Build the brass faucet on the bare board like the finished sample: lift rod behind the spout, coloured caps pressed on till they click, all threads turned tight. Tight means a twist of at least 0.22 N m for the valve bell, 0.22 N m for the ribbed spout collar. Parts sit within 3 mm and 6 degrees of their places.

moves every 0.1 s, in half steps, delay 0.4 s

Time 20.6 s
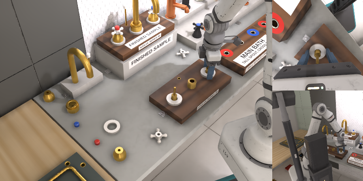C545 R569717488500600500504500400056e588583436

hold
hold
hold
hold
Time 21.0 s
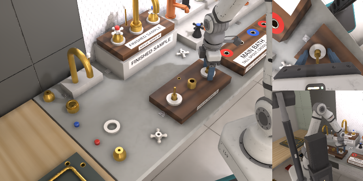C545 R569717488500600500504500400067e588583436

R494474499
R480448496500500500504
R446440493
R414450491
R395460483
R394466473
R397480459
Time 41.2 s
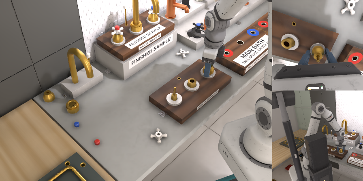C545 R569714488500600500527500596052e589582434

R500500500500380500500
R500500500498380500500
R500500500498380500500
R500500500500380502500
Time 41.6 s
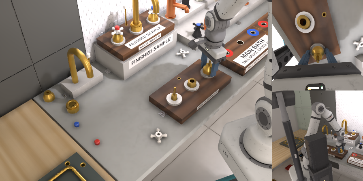C545 R569714488500600500445500583052e589582434

R500498500500378502500
R500498500500378500500
R500500500500380500500
R500500500500380500500
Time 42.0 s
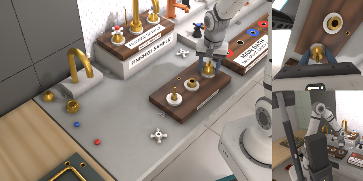C545 R569714488500600500401500513052e589582434

R500500500500380502500
R500500500500380502500
R500500500500380500500
R500500500500380500500
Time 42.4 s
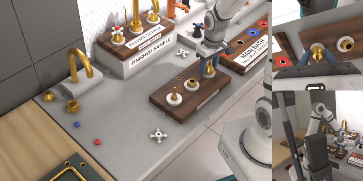C545 R569714488500600500425500433052e589582434

R500500500500386500460
R500500500500426500460
R500500500500470500460
hold
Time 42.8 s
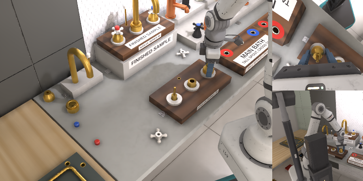C545 R569714488500600500501500400052e589582434

R500500498500500500460
R500500498500502500490
R500500498500510500490
R500500498500548500490
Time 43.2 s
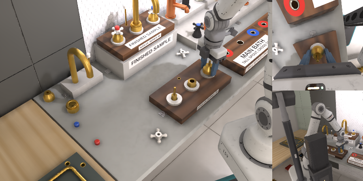C545 R569714488500600500553500415044e589582434

R500500498500590500500
R500500498500616500500
R500500498500622500500
R500498498500622498500
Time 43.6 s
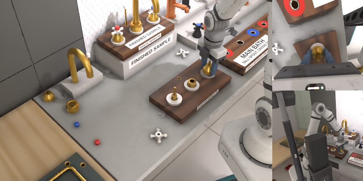C545 R569714488500600500551500414043e589582434

R500498498500622498500
R500498498500622498500
R500498498500624500500
R500498496500624500500
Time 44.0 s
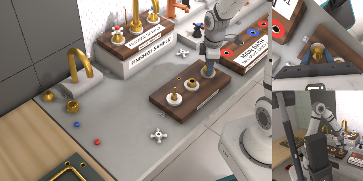C545 R569714488500600500482500402043e589582434

R500498496500622498500
R500498496500622498500
R498498496500622498500
R498498496498622500500
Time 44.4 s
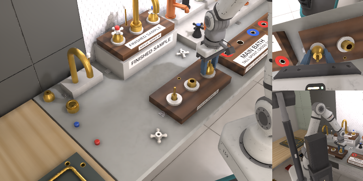C545 R569714488500600500414500449043e589582434

R498498496498622500500
R498498496498622500500
R498498498500622498500
R498498498498624498500
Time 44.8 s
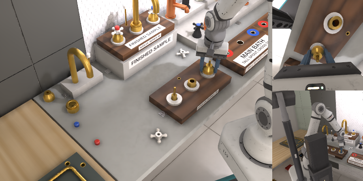C545 R570714488500600501405500532043e589582434

R498498498498624500500
R498498498500622500500
R498498498500622500500
R498498498500622500500
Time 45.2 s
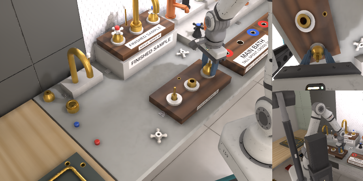C545 R570714488500600501462499592043e589582434

R498498498500614500500
R498498500500574500500
R498498500500532500500
hold
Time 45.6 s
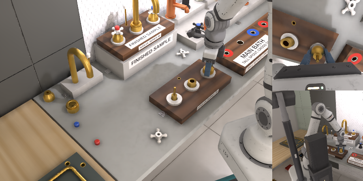C545 R570714488500600500545500589043e589582434

hold
R498498500500500500510
R498498500500500500509
hold
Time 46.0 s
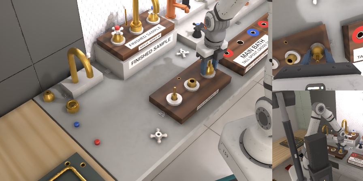C545 R570714488500600500585500553043e589582434

hold
R500498500500492500500
R500500500500452500500
R500500500500410500500
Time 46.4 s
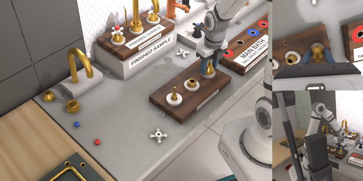C545 R569714488500600500585500553049e589582434

R500500500500386500500
R500500500500380500500
R500500498500378502500
R500500498498380502500
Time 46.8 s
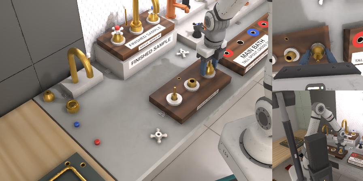C545 R569714488500600500572500570052e589582434

R500498500500380500500
R500500502500380500500
R500500500500380500500
R500500500500380502500
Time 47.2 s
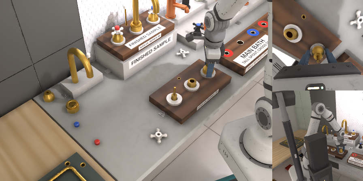C545 R569714488500600500495500600052e589582434

R500500500500378502500
R500500500500380500500
R500500500500380500500
R500498500500380500500
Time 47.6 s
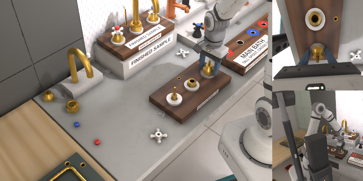C545 R569714488500600500421500562052e589582434

R500498500500380500500
R500500500500380500500
R500500500500378500500
R500500500500378500500
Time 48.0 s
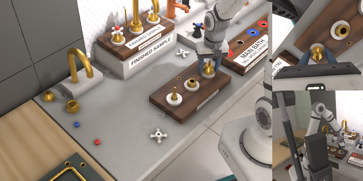C545 R569714488500600500402500481052e589582434

R500500500500380502500
R500500500500380502500
R500500500500380500500
R500500500500388500460
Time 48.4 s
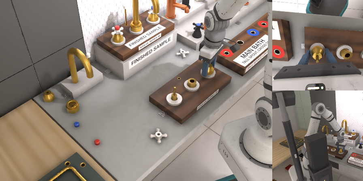C545 R569714488500600500450500413052e589582434

R500500500500428500460
R500500500500470500460
R500500498500494500460
R500500498500500500460
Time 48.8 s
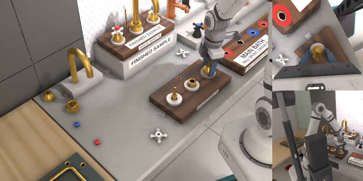C545 R569714488500600500533500405052e589582434

R500500498500502500490
R500500498500510500490
R500500498500548500490
R500500498500592500500
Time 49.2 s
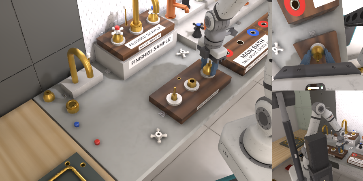C545 R569714488500600500553500415043e589582434

R500500498500616500500
R500498498500622498500
R500498498500622498500
R500498498500622500500
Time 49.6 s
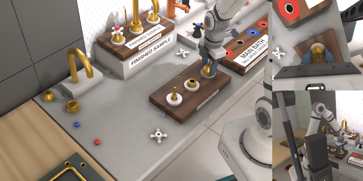C545 R569714488500600500534500406043e589582434

R500498498500624500500
R500498498500624500500
R500498498500622500500
R500498498500622498500
